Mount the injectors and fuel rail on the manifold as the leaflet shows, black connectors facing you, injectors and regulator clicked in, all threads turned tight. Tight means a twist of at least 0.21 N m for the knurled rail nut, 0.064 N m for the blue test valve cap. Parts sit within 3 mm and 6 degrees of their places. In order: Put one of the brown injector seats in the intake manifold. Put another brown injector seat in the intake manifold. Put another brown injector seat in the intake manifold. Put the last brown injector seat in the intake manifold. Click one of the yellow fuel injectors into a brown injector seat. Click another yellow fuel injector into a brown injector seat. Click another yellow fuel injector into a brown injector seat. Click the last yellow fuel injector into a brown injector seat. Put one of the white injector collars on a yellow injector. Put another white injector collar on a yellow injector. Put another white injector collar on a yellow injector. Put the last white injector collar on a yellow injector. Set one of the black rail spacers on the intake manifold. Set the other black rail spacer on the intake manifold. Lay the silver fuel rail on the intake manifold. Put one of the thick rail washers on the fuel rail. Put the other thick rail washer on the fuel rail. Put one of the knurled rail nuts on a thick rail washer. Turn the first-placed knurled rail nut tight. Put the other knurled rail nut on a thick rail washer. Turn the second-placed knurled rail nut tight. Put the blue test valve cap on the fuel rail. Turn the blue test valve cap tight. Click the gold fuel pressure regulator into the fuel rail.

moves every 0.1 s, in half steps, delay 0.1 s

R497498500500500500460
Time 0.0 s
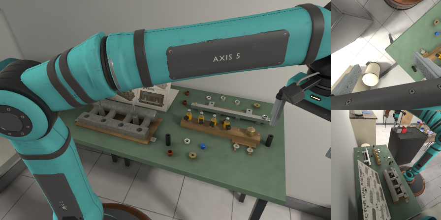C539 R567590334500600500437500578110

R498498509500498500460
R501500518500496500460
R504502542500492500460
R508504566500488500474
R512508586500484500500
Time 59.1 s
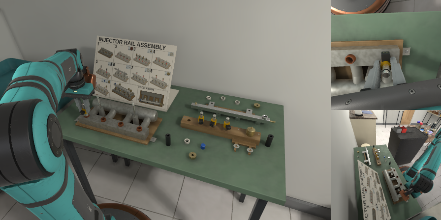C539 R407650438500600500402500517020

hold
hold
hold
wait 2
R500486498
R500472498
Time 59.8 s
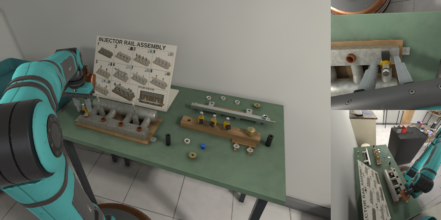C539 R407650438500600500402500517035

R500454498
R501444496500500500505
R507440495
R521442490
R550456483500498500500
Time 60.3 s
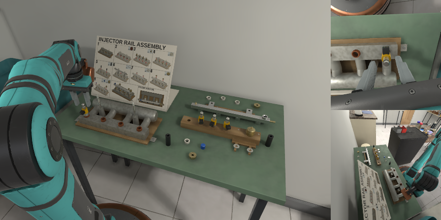C539 R408641438500600500402500517040

R579470474
R604486466500496500500
R615492462
R621496462500496498500
R624496462500496498500
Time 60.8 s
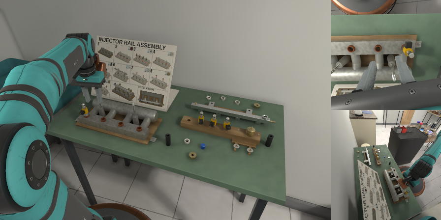C539 R425635433499600500401499516040

R624498461500496498500
R624500460500496498500
R624500461
R626500465
R628500477
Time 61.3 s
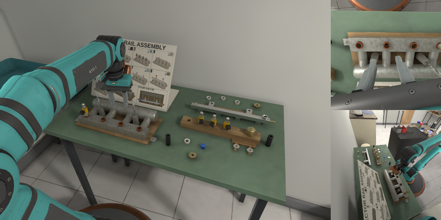C539 R452634425499600500401499513040

R628500490499504496500
R629504500499508496500
R630506505500510498500
R630508507500510498500
R629510509500510498500
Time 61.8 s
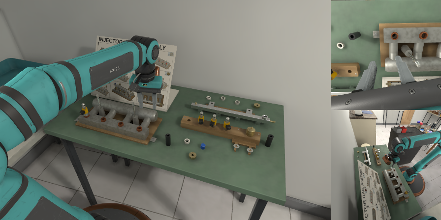C539 R480635423499600500401499516040

R630510509499512496500
R628510509500512498500
R629510509500510498500
R628510511500510498500
R622512510500510498500
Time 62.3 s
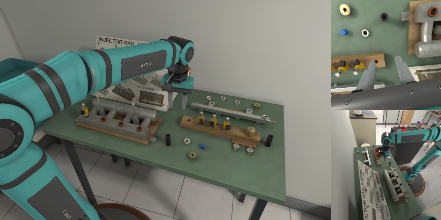C539 R508637425499600500403499525040

R612514507499510498500
R580518504
R549522502499504498500
R520518502
R506514500
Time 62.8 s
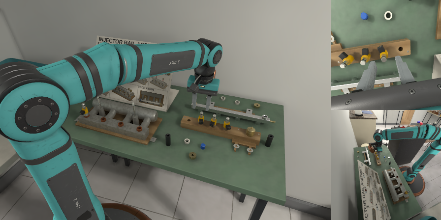C539 R529641426499600500405499530040

hold
R499504498
hold
hold
hold
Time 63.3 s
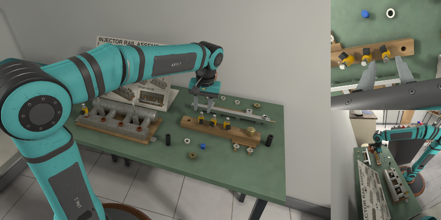C539 R530643426499600500405500531040

R498510501
R498522501499502498500
R498540501
R500550500
R499548498
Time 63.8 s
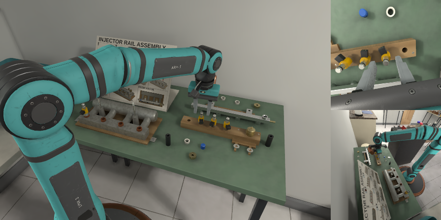C539 R530648427500600499405500531040

R499538498
R497524499
R497514499
hold
R499502498
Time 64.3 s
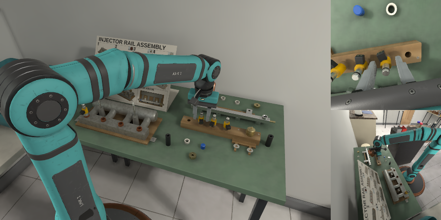C539 R530655427500600500405500531040

hold
R499500498500500500460
hold
hold
hold
